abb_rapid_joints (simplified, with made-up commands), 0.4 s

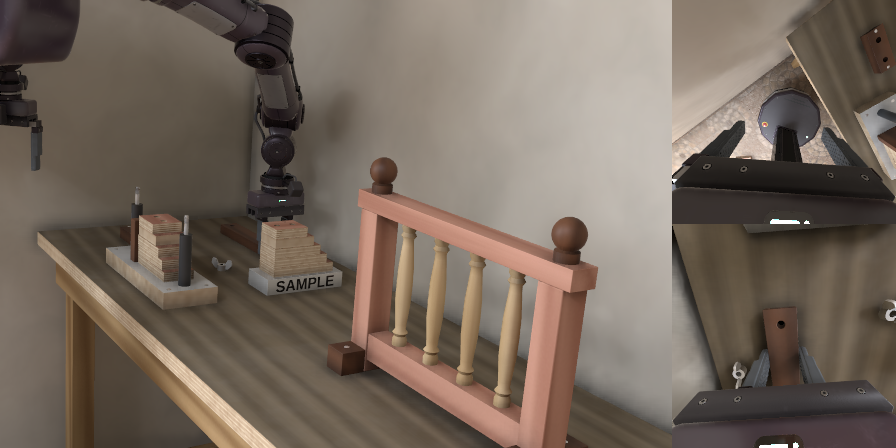R joints 64 33 -100 49 -57 -2 54, 537 -310 18, -1 0 -100, -81 58 1, 39. L joints -32 2 -12 137 -18 -106 42, 272 144 179, 0 -1 -100, 24 -97 1, 110. Torso joints 858. Base. Camera -1164 -1055 540, 91 33 -24, 35 -93 7
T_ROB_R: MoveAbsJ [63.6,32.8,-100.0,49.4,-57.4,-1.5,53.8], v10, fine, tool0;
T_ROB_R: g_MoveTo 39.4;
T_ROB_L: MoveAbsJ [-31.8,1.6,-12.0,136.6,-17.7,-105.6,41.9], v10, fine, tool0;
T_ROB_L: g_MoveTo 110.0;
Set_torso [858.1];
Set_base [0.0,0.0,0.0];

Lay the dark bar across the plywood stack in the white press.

T_ROB_R: MoveAbsJ [73.4,40.0,-106.6,65.3,-59.8,-1.0,36.9], v200, fine, tool0;
T_ROB_R: g_MoveTo 0.3;
T_ROB_L: MoveAbsJ [-31.9,1.6,-12.0,136.6,-17.7,-105.4,41.9], v10, fine, tool0;
Set_base [-0.1,0.0,0.0];
